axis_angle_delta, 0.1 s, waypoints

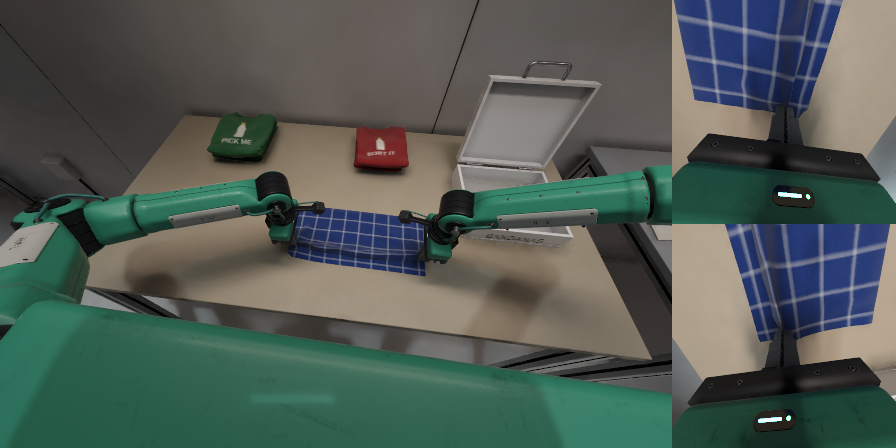R 493 -177 840, 6 6 -100, 100 0 6, 2. L 491 185 839, 5 -5 -100, -100 0 -5, 2. Base. Head 8 55. Camera 127 10 1471, 56 8 -82, 14 -99 0

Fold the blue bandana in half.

right position: -0.4 0.3 -0.4; rotation: -0.04 1.00 0.01 2.7; gripper: 0.0
left position: -0.3 -0.2 -0.3; rotation: 0.04 1.00 0.01 3.0; gripper: 0.0
base: 0.0 0.0 0.0
head: -0.3 -0.6
